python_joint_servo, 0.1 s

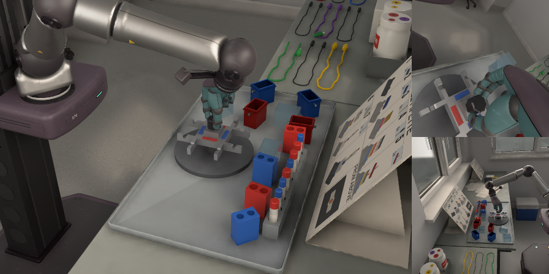R joints 38 50 51 73 -5 90 -118, 525 -11 104, 0 0 -100, -58 82 0, 30, tips 15 24 124, 23 69 125, 7 69 125, -10 40 66, -21 39 59. Torso joints 548. Base. Camera 882 -968 778, -30 76 -58, 93 36 -1
arm.servo_j([0.664, 0.878, 0.887, 1.266, -0.084, 1.579, -2.052])
arm.gripper.move(0.030)
arm.move_thumb(0.015, 0.024, 0.124)
arm.move_index(0.023, 0.069, 0.125)
arm.move_middle(0.007, 0.069, 0.125)
arm.move_ring(-0.010, 0.040, 0.066)
arm.move_little(-0.021, 0.039, 0.059)
torso.move(0.548)
base.move(0.000, 0.000, 0.000)

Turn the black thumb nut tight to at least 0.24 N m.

arm.gripper.move(0.026)
arm.move_thumb(0.015, 0.028, 0.124)
arm.move_index(0.024, 0.070, 0.125)
arm.move_middle(0.007, 0.070, 0.125)
arm.move_ring(-0.010, 0.040, 0.065)
